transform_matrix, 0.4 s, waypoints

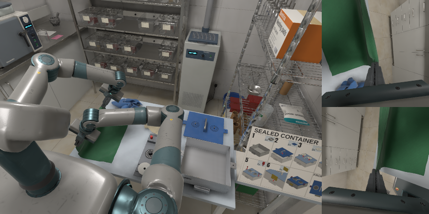R 377 262 139, -2 53 -85, 3 -85 -53, 2. L 678 278 138, -2 53 -85, -3 85 53, 2. Base. Camera -52 -285 912, 71 19 -68, 27 -96 2
right matrix: 1.000 0.026 -0.016 0.377 0.030 -0.850 0.526 0.262 -0.001 -0.526 -0.850 0.139; gripper: 0.002
left matrix: -0.999 -0.028 -0.017 0.678 -0.033 0.849 0.527 0.278 0.000 0.527 -0.850 0.138; gripper: 0.002
base: 0.000 0.000 0.000

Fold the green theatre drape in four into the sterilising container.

right matrix: 0.999 0.042 -0.029 0.382 0.051 -0.834 0.550 0.228 -0.001 -0.551 -0.835 0.117; gripper: 0.003
left matrix: -0.999 -0.039 -0.028 0.683 -0.048 0.835 0.549 0.253 0.002 0.549 -0.836 0.116; gripper: 0.003
